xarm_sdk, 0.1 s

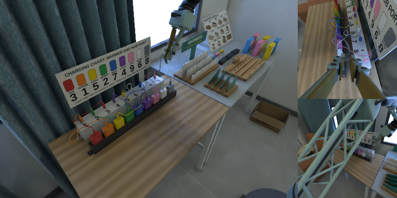R 955 6 269, -4 55 -84, 96 -23 -19, 16. Camera 370 715 744, 55 -51 -66, -69 -72 -2
arm.set_servo_cartesian([955.2, 6.4, 269.1, -167.0, -31.0, 70.0])
arm.set_gripper_position(75)

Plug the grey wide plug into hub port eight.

arm.set_servo_cartesian([988.0, 34.3, 246.5, -171.6, -39.0, 77.6])
arm.set_gripper_position(0)
